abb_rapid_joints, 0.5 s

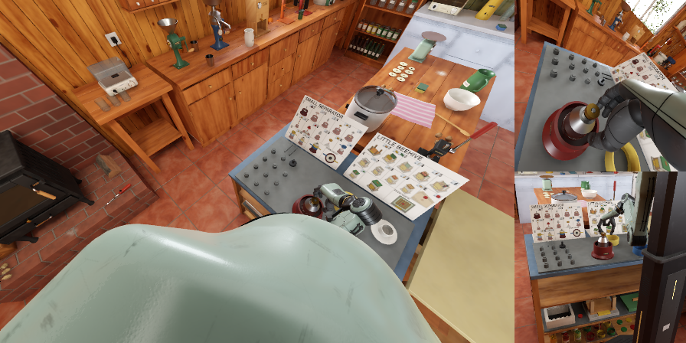R joints 28 3 115 35 -100 -57, 498 -79 179, 0 1 -100, 75 66 0, 48, tips 20 24 149, 32 95 150, 8 88 150, -13 48 79. Torso joints 784. Base. Camera 93 33 939, 45 26 -85, 50 -87 0
MoveAbsJ [27.6,2.9,114.7,35.1,-100.2,-56.9], vmax, fine, tool0;
g_MoveTo 48.5;
Set_thumb [19.8,23.7,148.9];
Set_index [31.8,94.6,150.4];
Set_middle [7.8,88.1,150.0];
Set_ring [-13.3,48.4,79.4];
Set_torso [784.4];
Set_base [0.0,0.0,0.0];

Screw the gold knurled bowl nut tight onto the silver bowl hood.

MoveAbsJ [26.1,2.8,115.0,35.7,-101.3,-58.7], vmax, fine, tool0;
g_MoveTo 42.2;
Set_thumb [19.8,29.1,147.9];
Set_index [30.7,91.3,149.9];
Set_middle [7.9,84.7,149.1];
Set_ring [-13.3,48.4,77.9];
Set_base [-0.1,0.0,0.0];
